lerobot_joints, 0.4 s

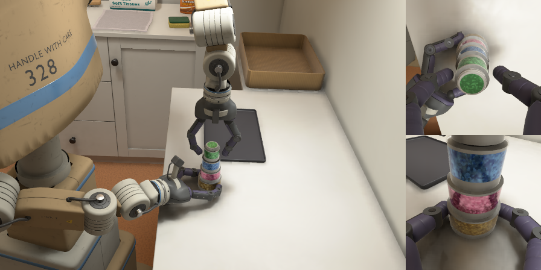R joints 2 -8 -23 78 -28 -14 79, 401 98 838, 54 78 -30, 82 -57 0, 50, tips 0 -34 145, 0 33 146. L joints 101 4 -111 84 -71 12 3, 405 102 934, 0 0 -100, 97 23 0, 46, tips 0 31 146, 0 -31 146. Torso joints 541. Base. Camera 555 -658 1544, -18 79 -59, 96 26 5
{"right_j1.pos": 1.7, "right_j2.pos": -8.4, "right_j3.pos": -23.5, "right_j4.pos": 77.9, "right_j5.pos": -28.0, "right_j6.pos": -13.9, "right_j7.pos": 79.2, "right_grip.pos": 40, "right_thumb_x.pos": 0.0, "right_thumb_y.pos": -33.6, "right_thumb_z.pos": 145.5, "right_index_x.pos": 0.0, "right_index_y.pos": 33.3, "right_index_z.pos": 145.9, "left_j1.pos": 101.2, "left_j2.pos": 4.2, "left_j3.pos": -111.2, "left_j4.pos": 84.0, "left_j5.pos": -70.7, "left_j6.pos": 12.3, "left_j7.pos": 3.0, "left_grip.pos": 36, "left_thumb_x.pos": 0.0, "left_thumb_y.pos": 31.3, "left_thumb_z.pos": 146.3, "left_index_x.pos": 0.0, "left_index_y.pos": -31.2, "left_index_z.pos": 146.2, "t1.pos": 540.8, "forward.pos": 0.0, "left.pos": 0.0, "turn_left.pos": 0.0}

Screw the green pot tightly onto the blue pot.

{"right_j1.pos": 1.6, "right_j2.pos": -8.4, "right_j3.pos": -23.5, "right_j4.pos": 78.3, "right_j5.pos": -28.0, "right_j6.pos": -14.3, "right_j7.pos": 79.4, "right_grip.pos": 28, "right_thumb_x.pos": 0.0, "right_thumb_y.pos": -0.5, "right_thumb_z.pos": 133.4, "right_index_x.pos": 0.0, "right_index_y.pos": -15.5, "right_index_z.pos": 122.1, "left_j1.pos": 101.0, "left_j2.pos": 4.4, "left_j3.pos": -110.6, "left_j4.pos": 84.2, "left_j5.pos": -71.3, "left_j6.pos": 12.0, "left_j7.pos": 55.4, "left_grip.pos": 27, "left_thumb_x.pos": 0.0, "left_thumb_y.pos": 24.2, "left_thumb_z.pos": 146.3, "left_index_x.pos": 0.0, "left_index_y.pos": -25.6, "left_index_z.pos": 146.4, "t1.pos": 539.6, "forward.pos": 0.0, "left.pos": -0.2, "turn_left.pos": 0.0}
